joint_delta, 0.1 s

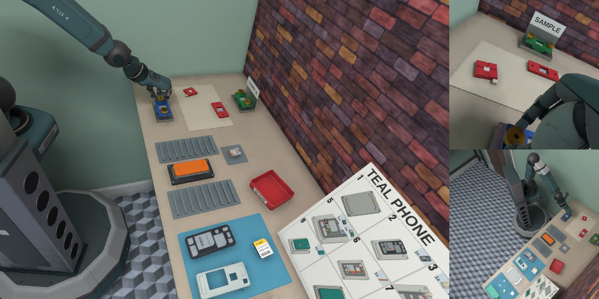R joints 65 6 133 1 24, 283 -407 44, 25 3 -97, 12 -99 0, 11, tips 15 29 125, 16 64 126, 7 45 63. Torso joints 470. Base. Camera -521 -572 665, 68 -9 -72, 3 -99 15

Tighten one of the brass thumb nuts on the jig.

R501501499501499506t500495500i500504500m500500500 B500500500
